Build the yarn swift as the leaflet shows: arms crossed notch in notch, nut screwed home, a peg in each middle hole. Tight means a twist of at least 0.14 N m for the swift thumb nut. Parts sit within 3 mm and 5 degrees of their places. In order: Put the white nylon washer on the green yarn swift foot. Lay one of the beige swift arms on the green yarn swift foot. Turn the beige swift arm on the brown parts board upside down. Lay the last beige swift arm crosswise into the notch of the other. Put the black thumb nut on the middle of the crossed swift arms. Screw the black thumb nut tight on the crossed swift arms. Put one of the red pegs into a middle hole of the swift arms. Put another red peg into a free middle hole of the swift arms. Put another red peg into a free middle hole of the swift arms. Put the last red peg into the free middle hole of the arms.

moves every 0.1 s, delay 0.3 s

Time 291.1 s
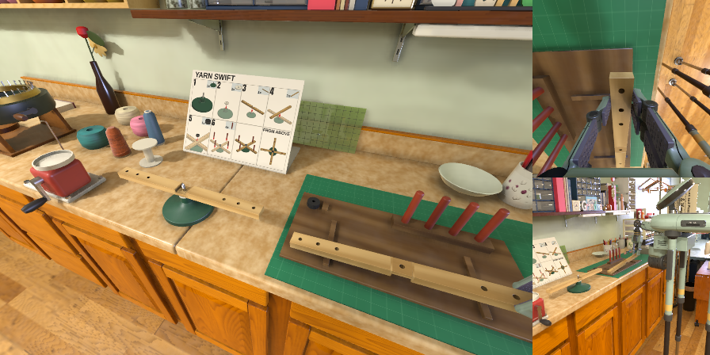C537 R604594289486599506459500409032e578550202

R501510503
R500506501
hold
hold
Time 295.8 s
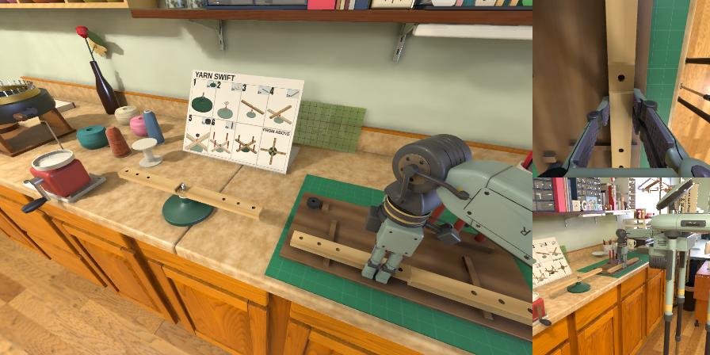C537 R555606312500600500461500408031e589553228

R494475502
R487469504500499500500
R475471509500498500500
R464477512500496500500
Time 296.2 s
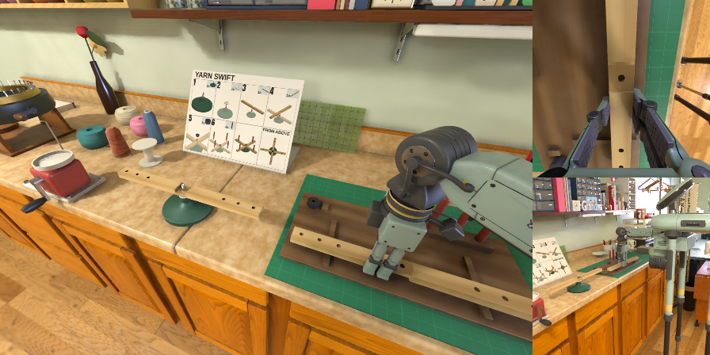C537 R555602312500600500461500408031e588551228

R459483514500492500500e496487534
R458485514500488500500e502502544
R460488513500485500500e501505546
R461491513500483500500
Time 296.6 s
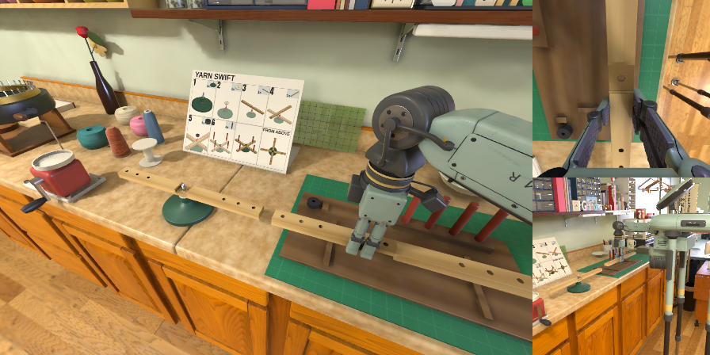C537 R543590316500600500466500406031e586543235

R460494513500482500500
R459496514500481500500
R460499514500482501500e489505546
R459500514500482501500e489514552
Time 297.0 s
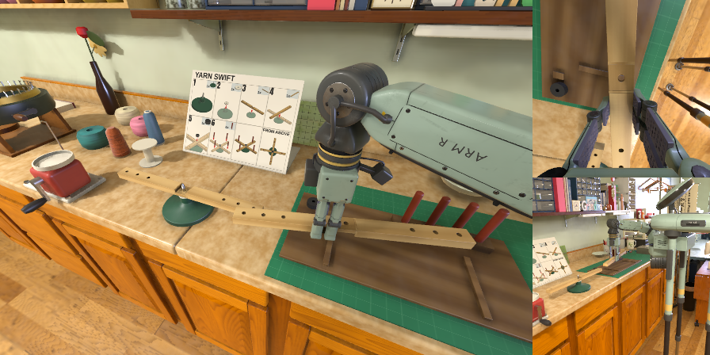C537 R525586322500600500489500401031e585542254

R461500514501482500500e484508546
R460499513501482500500
R459499514501482500500
R460500514500483500500
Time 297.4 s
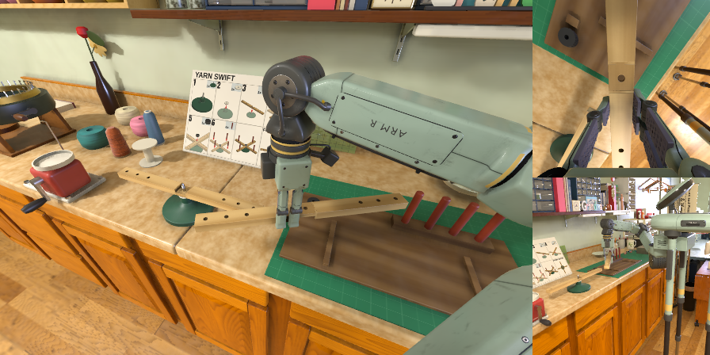C537 R507585329500600499517499401031e579543275

R460500514500482500500
R460499513501482500500e471502534
R459499513501482501500
R460500514500482501500
